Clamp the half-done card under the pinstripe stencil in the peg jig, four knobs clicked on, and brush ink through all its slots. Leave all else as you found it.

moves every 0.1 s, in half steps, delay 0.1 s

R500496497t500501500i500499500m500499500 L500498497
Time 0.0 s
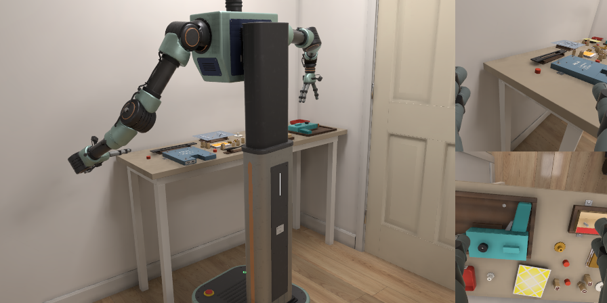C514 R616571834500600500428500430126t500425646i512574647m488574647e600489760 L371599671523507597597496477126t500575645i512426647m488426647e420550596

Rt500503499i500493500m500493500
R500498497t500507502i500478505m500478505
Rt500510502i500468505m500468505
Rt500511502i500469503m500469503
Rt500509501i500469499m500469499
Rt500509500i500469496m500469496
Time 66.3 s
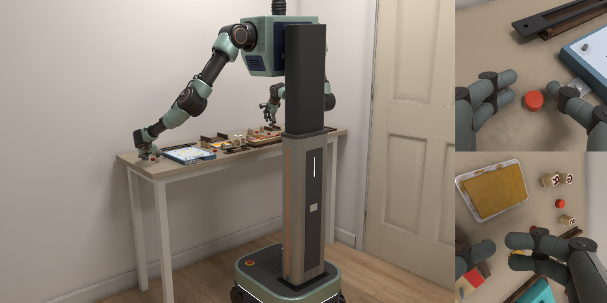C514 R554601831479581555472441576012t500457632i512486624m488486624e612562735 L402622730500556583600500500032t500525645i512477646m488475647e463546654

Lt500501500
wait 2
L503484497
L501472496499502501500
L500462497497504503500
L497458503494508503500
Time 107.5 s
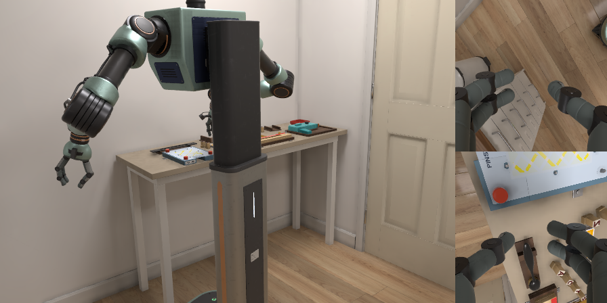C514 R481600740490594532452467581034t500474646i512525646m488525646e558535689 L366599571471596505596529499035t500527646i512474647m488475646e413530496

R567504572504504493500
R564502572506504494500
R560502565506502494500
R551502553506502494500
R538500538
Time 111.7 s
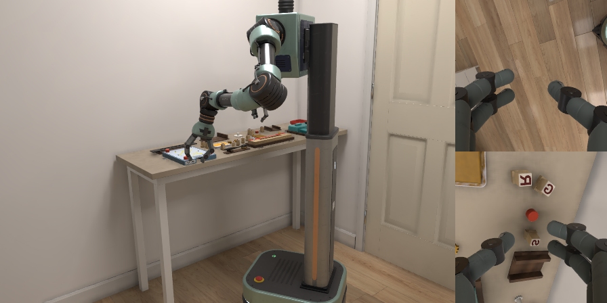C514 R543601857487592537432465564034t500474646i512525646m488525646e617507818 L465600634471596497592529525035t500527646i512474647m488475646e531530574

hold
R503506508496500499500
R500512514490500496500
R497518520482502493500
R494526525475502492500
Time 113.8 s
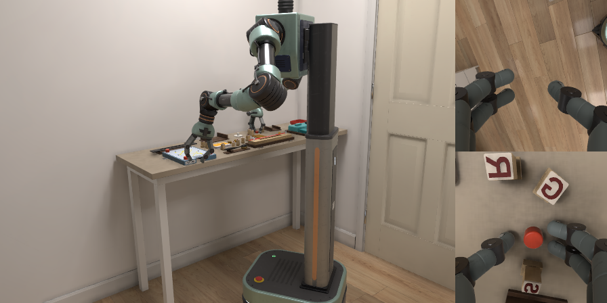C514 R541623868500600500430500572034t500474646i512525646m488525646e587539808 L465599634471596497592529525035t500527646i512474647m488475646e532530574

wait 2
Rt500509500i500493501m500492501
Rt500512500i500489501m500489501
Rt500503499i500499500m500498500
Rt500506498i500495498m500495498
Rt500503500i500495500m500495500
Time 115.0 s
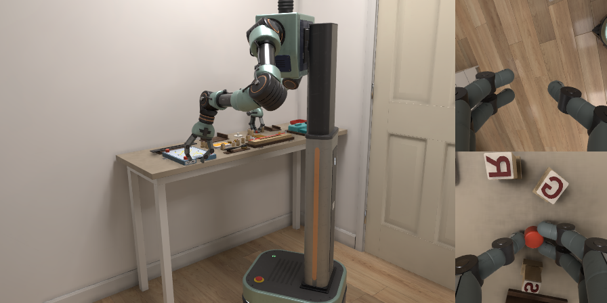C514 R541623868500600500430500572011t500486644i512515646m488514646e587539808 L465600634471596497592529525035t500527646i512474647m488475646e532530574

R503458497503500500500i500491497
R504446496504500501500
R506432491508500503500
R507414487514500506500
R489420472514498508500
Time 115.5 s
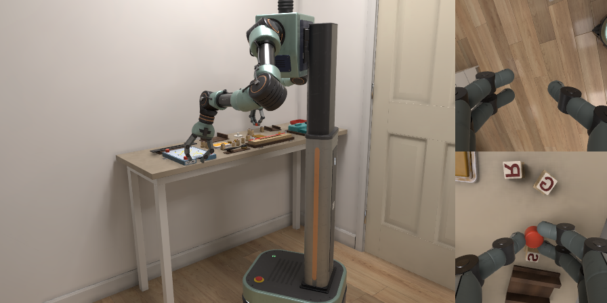C514 R541609867499600505430495572011t500486644i512514646m488514646e597534811 L465600634471596497592529525035t500527646i512474647m488475646e532530574

R457450452509496508500
R435482441504496510500
R420500435503496511500
R418508435503496511500
R418508433501496513500
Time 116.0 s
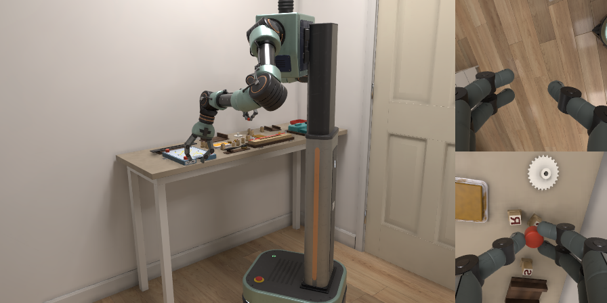C514 R526601853489599512429484569011t500486644i512514646m488514646e604531811 L465600634471596497592529525035t500527646i512474647m488475646e532530574

R420504433501496513500
R422504431503498511500
R425502431503500511500
R425500431501500513500
R425500431501500513500
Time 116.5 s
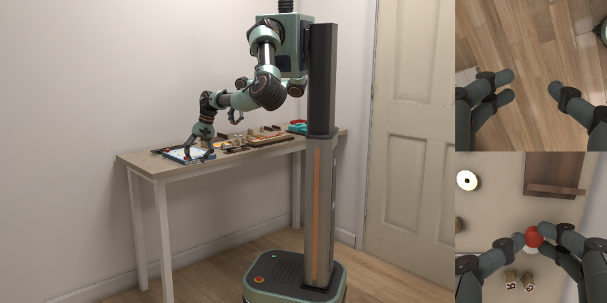C514 R504602834478597514430474567011t500486644i512514646m488514646e591549797 L465600634471596497592529525035t500527646i512474647m488475646e532530574

R423500427503500511500
R425496425503502511500
R426494424503502511500
R433492428501502510500
R440492435500502508500
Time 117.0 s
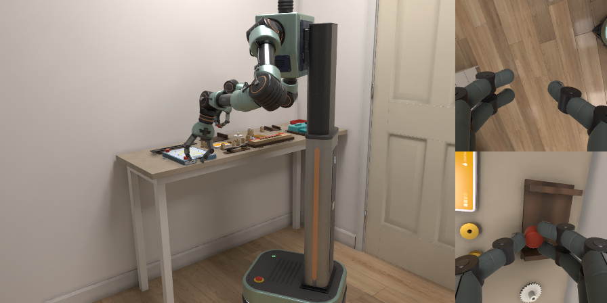C514 R483602814468593516434466567011t500486644i512514646m488514646e575560776 L465600634471596497592529525035t500527646i512474647m488475646e532530574

R453494451501502507500
R469496466501502504500
R483496480
R494496492
R501498499
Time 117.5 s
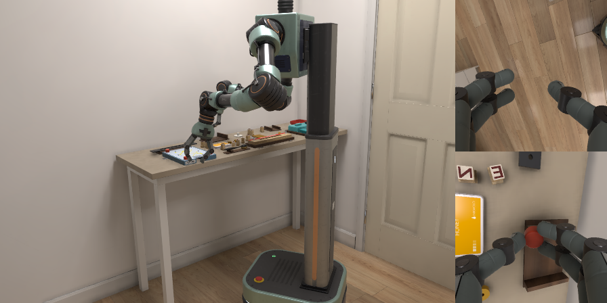C514 R472600803465592517437463568011t500486644i512514646m488514646e565562763 L465600633471596497592529525035t500527646i512474647m488475646e532530574

hold
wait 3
R504500501
hold
hold
hold
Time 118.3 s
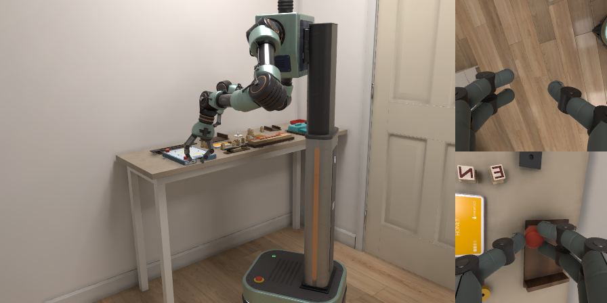C514 R473601803465592517437463568011t500486644i512514646m488514646e565562762 L465600633471596497592529525035t500527646i512474647m488475646e532530574

B499501505
B496503518
B491506536
B487509550
B485510558
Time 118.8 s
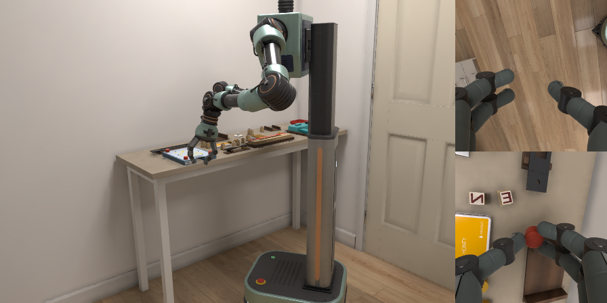C514 R466601793464592514431463563011t500486644i512514646m488514646e562562760 L471600624471596494590529532035t500527646i512474647m488475646e539530570

B485509556
B486508551
B490506537
B496503519
hold
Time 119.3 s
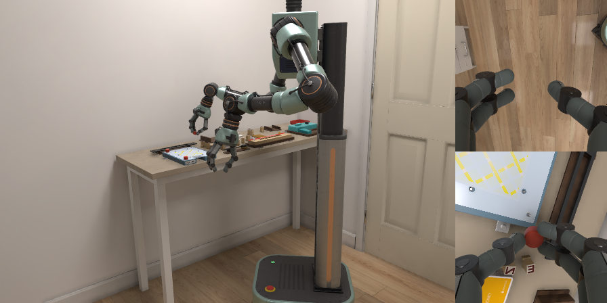C514 R454600765461592508422463550011t500486644i512514646m488514646e554562749 L490600599472596490583529548035t500527646i512474647m488475646e568530559

hold
hold
hold
hold
hold
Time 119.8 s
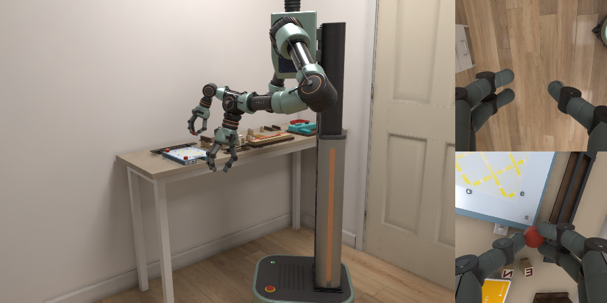C514 R453601766462592508421463549011t500486644i512514646m488514646e553562749 L489600599473596489583529548035t500527646i512474647m488475646e568530559

hold
hold
hold
R499504501499500493500
R494510503497500486500
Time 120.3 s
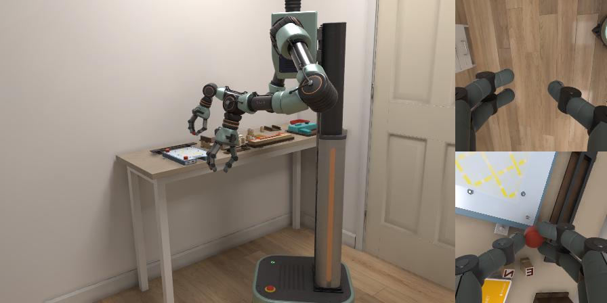C514 R454601765462592508421464550011t500486644i512514646m488514646e553562749 L489600599473596489583529548035t500527646i512474647m488475646e569530559

R487518504496500479500
R483524506493500473500
R480528506491502469500
R480528506493502468500
R484524504494500472500
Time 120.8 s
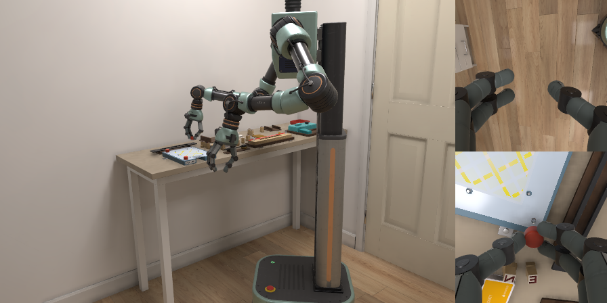C514 R450608766486599503415486552011t500486644i512514646m488514646e538557751 L489600599473596490583529548035t500527646i512474647m488475646e569530559

R489520503496500479500
R496522501499500487500
R501522501499500496500
R501520501
R501514501
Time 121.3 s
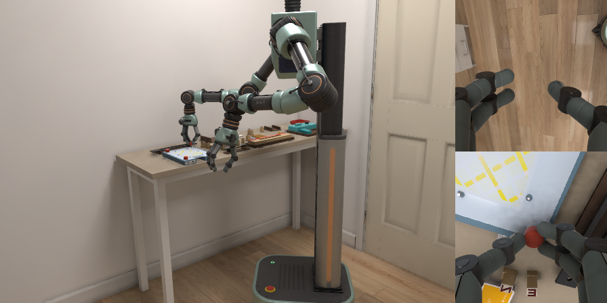C514 R447614767500600500414500552011t500486644i512514646m488514646e526549752 L489600599473596490583529548035t500527646i512474647m488475646e569530559

R501512501
R501510501
R501506501
hold
hold
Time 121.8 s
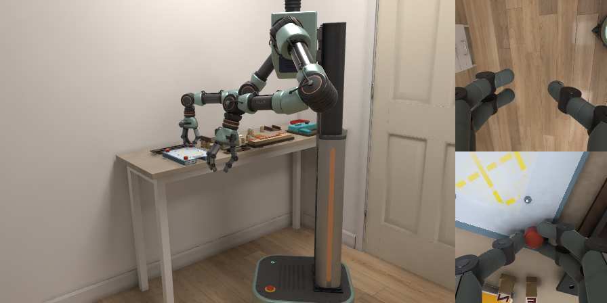C514 R447617767500600500414500552011t500486644i512514646m488514646e525549752 L490600599473596490583529548035t500527646i512474647m488475646e569530559

Rt500505498i500496499m500495498
Rt500499500i500499500m500499500
Rt500499500i500501500m500502500
Rt500498500i500503500m500503500
Rt500497500i500504500m500504500
Rt500492500i500509500m500509500
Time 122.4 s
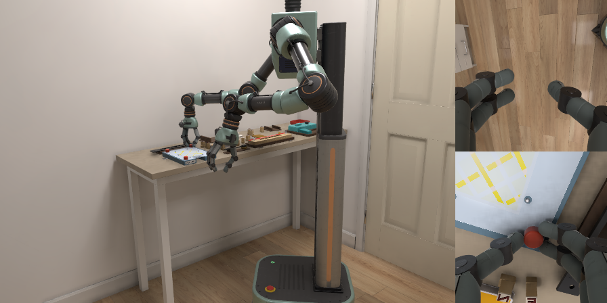C514 R447617767500600500414500552016t500484645i512516646m488517646e525549752 L490600599473596490583529548035t500527646i512474647m488475646e569530559

Rt500492500
Rt500493500
hold
Rt500498501
R503490500
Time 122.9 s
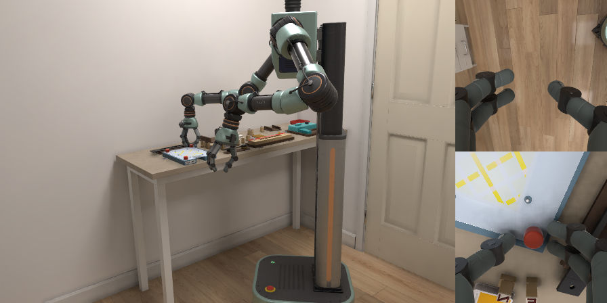C514 R447618767500600500414500552033t500474645i512525646m488525646e525549752 L489600599473596490583529548035t500527646i512474647m488475646e569530559

R503478500
R496476504
R486482511
R476490516
R475496517
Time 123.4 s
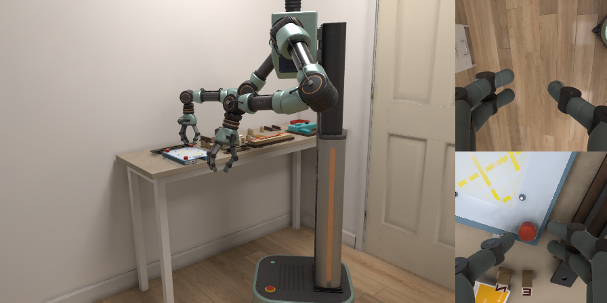C514 R445613768500600500414500552034t500474646i512525646m488525646e524548753 L490600599473596490583529548035t500527646i512474647m488475646e569530559

R480500514
R490506507500500500500
R499510501
R503512500
R503518500
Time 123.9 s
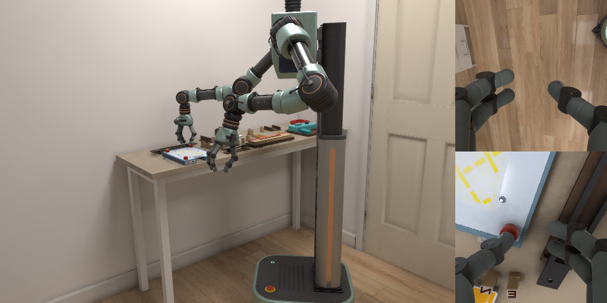C514 R441614770500600500414500552034t500474645i512525646m488525646e518542755 L490600599472596490583529548035t500527646i512474647m488475646e569530559

R503524500
R503530500
R504534501
R504536501
hold
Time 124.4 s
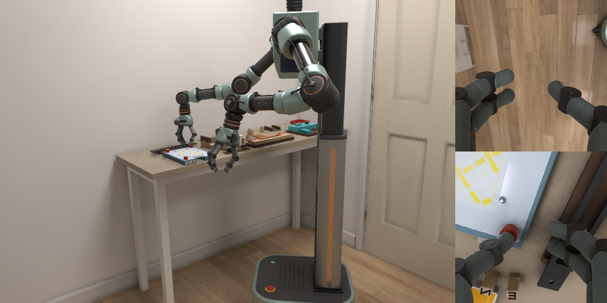C514 R441615770501600499414501552034t500473644i512525646m488525646e516540755 L490600599472596490583529548035t500527646i512474647m488475646e569530559

Rt500500502
hold
Rt500500503
R503526500
R503510500
R504494501503500506500
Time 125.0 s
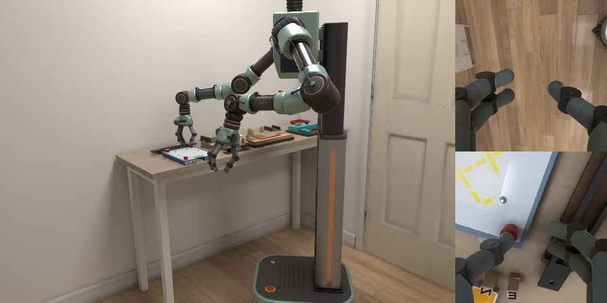C514 R441615770501600499414502552034t500474645i512525646m488525646e515540755 L490600599472596490583529548035t500527646i512474647m488475646e569530559

R506476500503500508500t500499502
R510464499504502516500t500500501
R518464496506502523500t500500499
R524466496507500530500
R524468496507500532500
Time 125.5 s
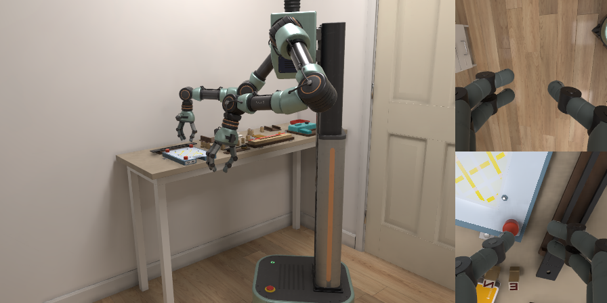C514 R442609770491600502415491552034t500474647i512525646m488525646e526549754 L489600599473596489583529548035t500527646i512474647m488475646e568530558

R521472496509500531500t500500499
R518474498509500528500
R514478497506500523500
R511484497503500517500
R507490499501500510500
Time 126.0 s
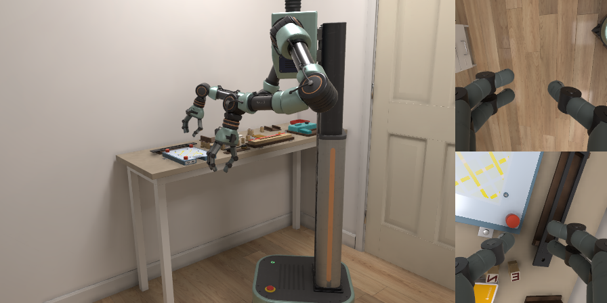C514 R447601769464593509421465550034t500474645i512525646m488525646e545560751 L490600599473596490583529548035t500527646i512474647m488475646e569530559

hold
hold
hold
hold
Rt500497501i500503501m500503501
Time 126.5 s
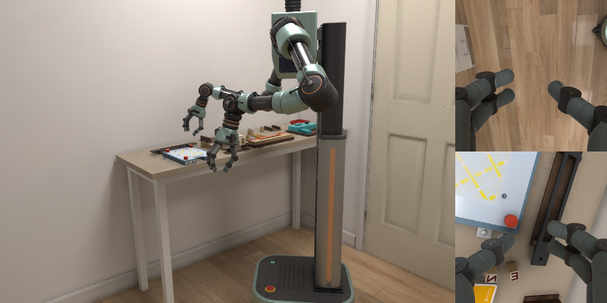C514 R447600769460591509423461550034t500474645i512525646m488525646e548561751 L489600599473596490583529548035t500527646i512474647m488475646e569530559

Rt500486504i500515504m500514504
Rt500472504i500529504m500531504
Rt500461500i500541500m500537500
Rt500466496i500533497m500535496
Rt500478496i500521496
Rt500490497
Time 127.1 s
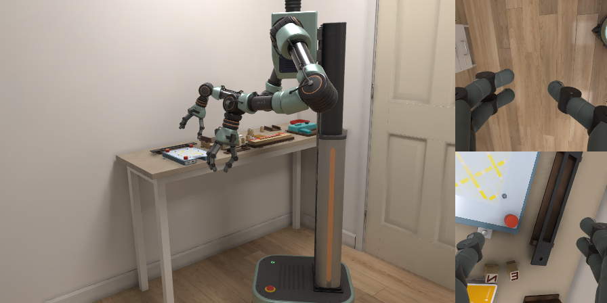C514 R448600769460591509423461550112t500435648i512565649m488563649e548561751 L490600599473596490583529548035t500527646i512474647m488475646e569530559

Rm500503499
hold
R506498503500496500500t500508500i500493500m500492500
R511500503503490500500t500513500i500489500m500488500
R520502503504484501500t500512500i500490500m500489500
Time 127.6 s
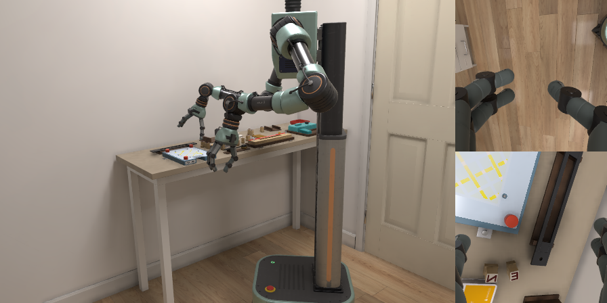C514 R448600769460591509422461549126t500427646i512571647m488571647e548561752 L490600599473596490583529548035t500527646i512474647m488475646e569530559

R527500504506478503500t500508499i500490499m500490499
R533500507508472503500t500506499i500490499m500489499
R537502505511466503500t500505500i500490500m500489500
R538502504511466503500t500506500i500489500m500488499
R540502505511466503500t500507500i500488497m500487495
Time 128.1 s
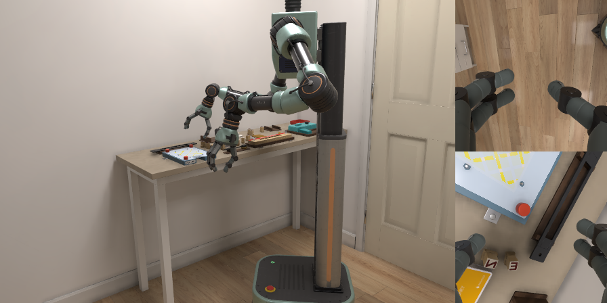C514 R455601770457590506414457527093t500443645i512554647m488552646e558562755 L490600599473596490583529548035t500527646i512474647m488475646e569530559

R538502507513466501500t500508500i500489493m500487490
R538502504511466500500t500508500i500487487m500487486
R538500504511466500500t500508497i500488487m500489489
R538500504513466501500t500509493i500490491m500497494
R538500504511466503500t500509490i500497496m500498498
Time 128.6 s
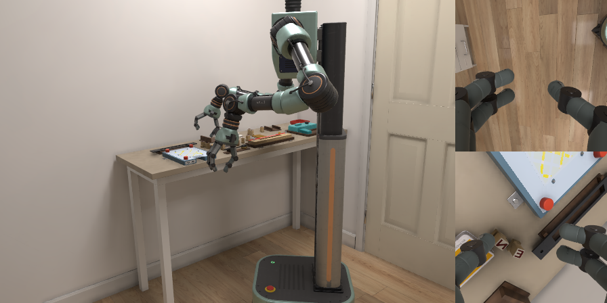C514 R465601771455589502411455493061t500454645i512533635m488531633e570562762 L490600599473596490583529548035t500527646i512474647m488475646e569530559

R540500503513466501500t500512487i500498499m500498500
R540500503513466501500t500510492m500499500
R537500503513466501500t500508500i500493498m500494498
R537500503514466500500t500494505i500499500m500499500
R538498501513466499500t500498498
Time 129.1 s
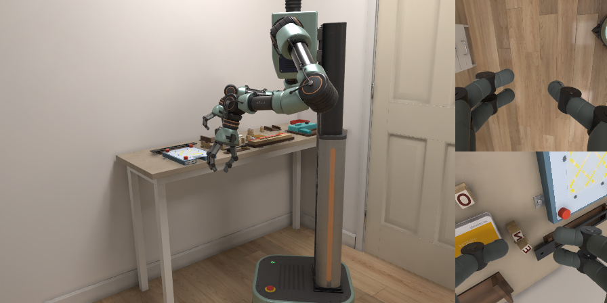C514 R475602772453588497420456459040t500470632i512527630m488528630e581559770 L490600599473596490583529548035t500527646i512474647m488475646e569530559

R538498501511466500500t500501496
R537500503513466501500t500504495
R535498501514466500500t500500499i500499500m500499500
R537498500513466499500t500502499i500501500m500501500
R537498500511466500500
